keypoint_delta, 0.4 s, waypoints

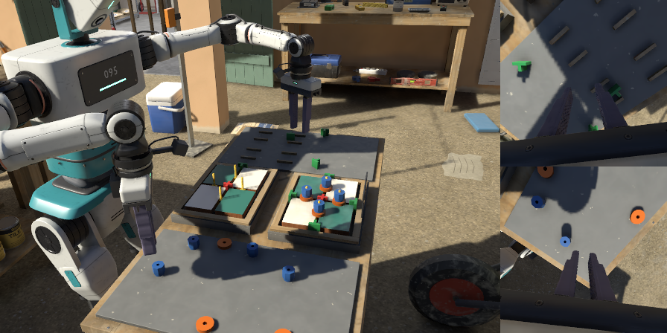R -221 533 670, 0 100 0, 19 0 -98, 18. L 135 572 1293, -1 100 -1, -66 0 75, 41. Camera 659, -2 48 88, 100 4 0

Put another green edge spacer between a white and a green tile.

R500500500 L587507580485499477518499525
